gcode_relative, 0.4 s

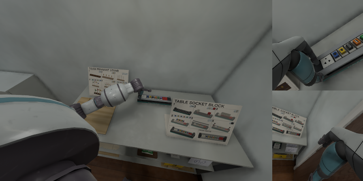R 152 -500 588, 0 0 -100, 100 0 0, 119, tips 21 -14 152, 30 130 154, 6 130 154. L 643 349 75, -2 0 -100, -90 -43 2, 16, tips 21 -32 153, 23 -82 155, 9 -55 93. Base. Head 34 44. Camera 124 45 731, 59 40 -70, 56 -83 0

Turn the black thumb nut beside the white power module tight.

T2 G91 G1 X15.0 Y34.7 Z-0.3 A0.0 B0.0 C0.0 S16.8
T2 M100 (index) 0.2 -2.9 0.1
